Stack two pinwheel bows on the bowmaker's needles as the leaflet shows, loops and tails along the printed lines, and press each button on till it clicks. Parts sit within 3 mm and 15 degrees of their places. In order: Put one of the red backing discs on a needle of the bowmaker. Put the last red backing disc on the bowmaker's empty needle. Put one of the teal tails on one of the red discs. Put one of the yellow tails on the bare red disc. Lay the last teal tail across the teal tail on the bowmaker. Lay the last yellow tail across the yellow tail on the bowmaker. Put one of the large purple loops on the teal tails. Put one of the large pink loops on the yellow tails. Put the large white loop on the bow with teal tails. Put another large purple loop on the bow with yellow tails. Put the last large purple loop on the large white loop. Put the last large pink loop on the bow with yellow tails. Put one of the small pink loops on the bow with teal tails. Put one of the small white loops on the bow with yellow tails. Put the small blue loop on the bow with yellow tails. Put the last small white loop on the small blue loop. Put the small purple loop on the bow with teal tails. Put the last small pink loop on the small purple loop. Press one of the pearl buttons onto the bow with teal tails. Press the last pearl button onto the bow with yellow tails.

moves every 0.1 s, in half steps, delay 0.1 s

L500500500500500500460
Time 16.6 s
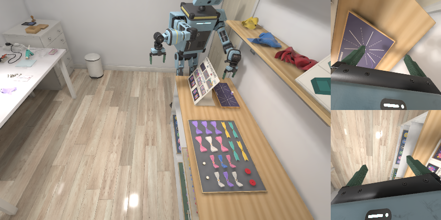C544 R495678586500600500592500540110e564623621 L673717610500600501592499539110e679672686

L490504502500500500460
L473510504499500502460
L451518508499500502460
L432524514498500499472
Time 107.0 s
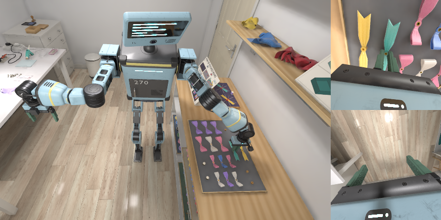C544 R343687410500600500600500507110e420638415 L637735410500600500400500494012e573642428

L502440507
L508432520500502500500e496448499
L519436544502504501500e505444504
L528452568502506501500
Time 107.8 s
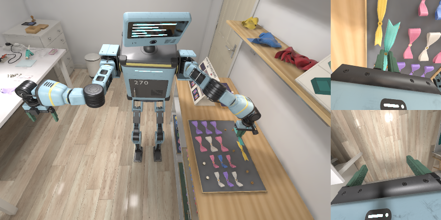C544 R343687410500600500600500507110e420638415 L645717433500600500400500500012e578625431

L530500599500508500500
L529502601502508501500
L527500602502508501500e552488532
L525500601500508500500
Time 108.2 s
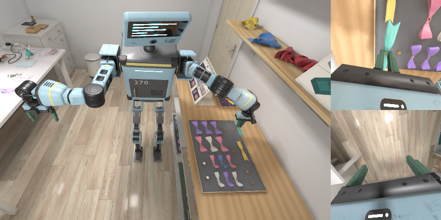C544 R343688410500600500600500507110e420638415 L651717455500600500400500506012e589622437

L524500603500508500500
L522500603500508500500
L520500602500508500500e552496545
L518500603500508500500e553496550
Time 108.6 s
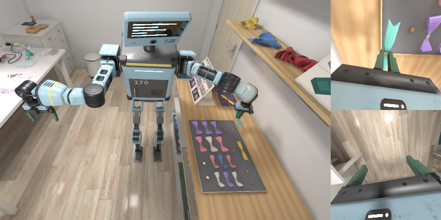C544 R343687410500600500600500507110e420638415 L656717474499600500401499512012e598622443

L515500604500508500500e550500551
L515500604500508500500e549502555
L513500604500510500500
L512500603500510500500
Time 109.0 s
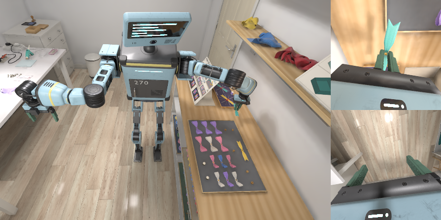C544 R343687410500600500600500507110e420638415 L660717500499600500402499519012e612622458

L509500604500508500500
L507500604501508498500
L506500606501508498500e536510567
L505500605500508500500e533512570
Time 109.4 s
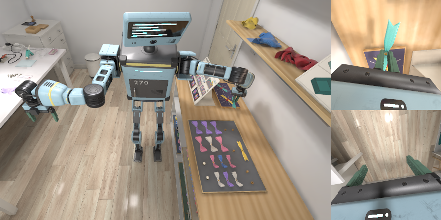C544 R343687410500600500600500507110e420638415 L661717523500600500403500526012e620625472

L503500604500508500500e531520572
L503500604500508500500e526522572
L498500605502508501500e523520575
L496500606500508500500
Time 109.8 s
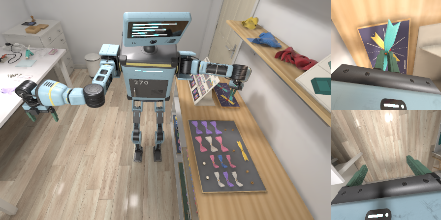C544 R343688410500600500600500507110e420638415 L662717543499600500405499531012e625628484

L494500606501508498500
L494500606501506498500
L493500603500506500500
L491502602500506500500
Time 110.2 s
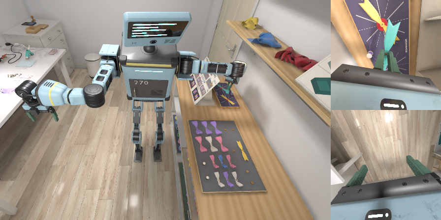C544 R343687410500600500600500507110e420638415 L660717569499600500407499537012e629635507

L490504598501506498500
L490508587501506498500
L492518563
L495526539500502500500
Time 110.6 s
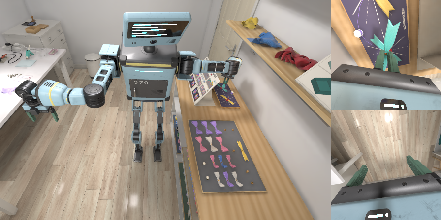C544 R343687410500600500600500507110e420638415 L658718588499600500409499541012e628639521

L499526516500502500500
L501522504
L500512500
hold
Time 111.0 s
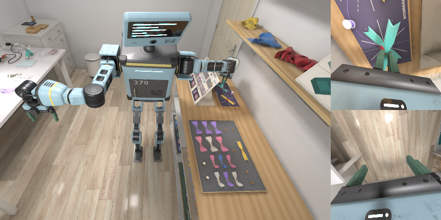C544 R343687410500600500600500507110e420638415 L658723593499600500409499542012e626642527

hold
L501500498
hold
hold
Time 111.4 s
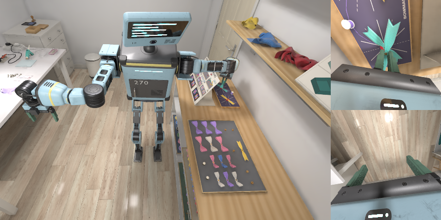C544 R343687410500600500600500507110e420638415 L658724593499600500409499542012e626642527

hold
L500502500
L503506499
L503510497
L503512499
L500512500
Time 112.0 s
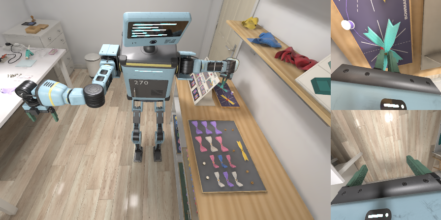C544 R343687410500600500600500507110e420638415 L658725592499600500409499542012e626643528

L500510500
L500510500
L500510500
L500512500
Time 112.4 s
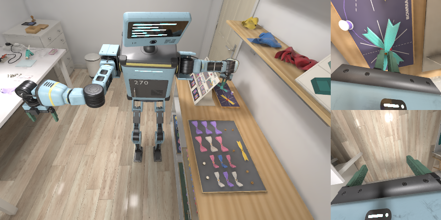C544 R343687410500600500600500507110e420638415 L658727592499600500409499542012e626643529

L500512500
L500510500
L500510500
L500512500
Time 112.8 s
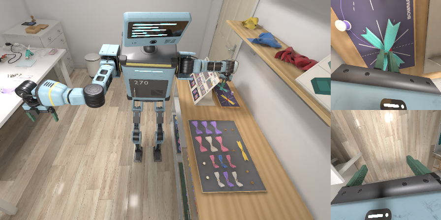C544 R343687410500600500600500507110e420638415 L658730592499600500409499542012e625644530

L500512500
L500512500
L500508500
L500504500
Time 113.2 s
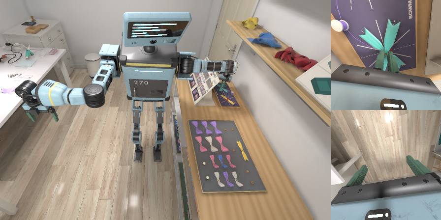C544 R343687410500600500600500507110e420638415 L658733592499600500409499542012e625645531

hold
hold
L500500500500500500510
L500500500500500500506
